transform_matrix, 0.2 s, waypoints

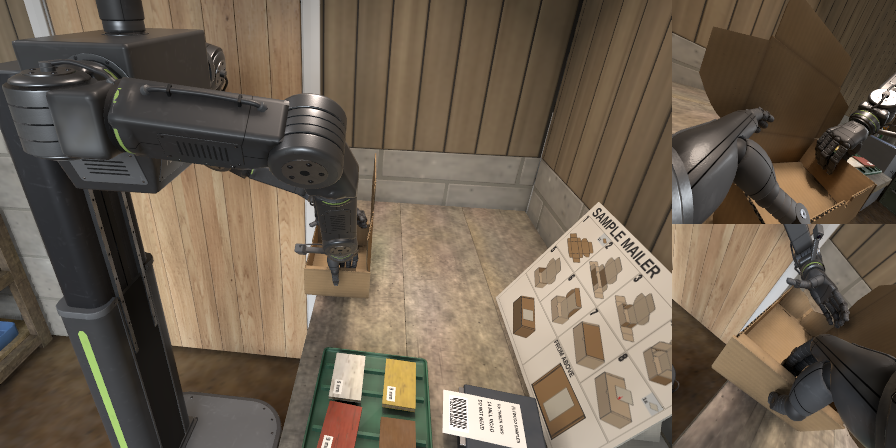R 388 93 867, 1 0 -100, -1 100 0, 18, tips 13 24 103, 17 54 104, 3 56 103, -10 56 102, -23 58 92. L 366 266 907, -3 -95 -31, -97 10 -22, 81, tips 12 31 89, 18 -110 90, 3 -111 91, -10 -111 88, -25 -100 75. Base. Camera 466 -686 1440, -9 87 -48, 99 11 2
right matrix: -1.000 -0.012 0.008 0.388 -0.012 1.000 0.004 0.093 -0.008 0.004 -1.000 0.867; gripper: 0.018; thumb: 0.013 0.024 0.103; index: 0.017 0.054 0.104; middle: 0.003 0.056 0.103; ring: -0.010 0.056 0.102; little: -0.023 0.058 0.092
left matrix: -0.241 -0.970 -0.029 0.366 -0.297 0.103 -0.949 0.266 0.924 -0.220 -0.313 0.907; gripper: 0.081; thumb: 0.012 0.031 0.089; index: 0.018 -0.110 0.090; middle: 0.003 -0.111 0.091; ring: -0.010 -0.111 0.088; little: -0.025 -0.100 0.075
base: 0.000 0.000 0.000

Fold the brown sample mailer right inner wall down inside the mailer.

right matrix: -1.000 -0.005 0.014 0.388 -0.004 1.000 0.011 0.091 -0.014 0.010 -1.000 0.861; gripper: 0.000; thumb: 0.015 0.050 0.094; index: 0.017 0.040 0.101; middle: 0.003 0.049 0.103; ring: -0.010 0.051 0.102; little: -0.023 0.052 0.092
left matrix: -0.237 -0.971 -0.032 0.367 -0.283 0.100 -0.954 0.265 0.930 -0.217 -0.298 0.904; thumb: 0.002 0.029 0.089; middle: 0.003 -0.110 0.091; little: -0.026 -0.099 0.076
